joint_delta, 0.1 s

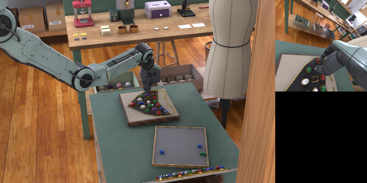R joints -20 38 57 15 -65 -30, 722 301 59, -4 -6 -100, 68 73 -7, 9, tips 19 35 149, 21 73 149, 8 53 90, -13 49 80. Torso joints 767. Camera 53 -1232 993, 32 81 -49, 92 -39 -3

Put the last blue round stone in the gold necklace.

R499502493491489503499t500504499i499502501m500500499r500500500 T499
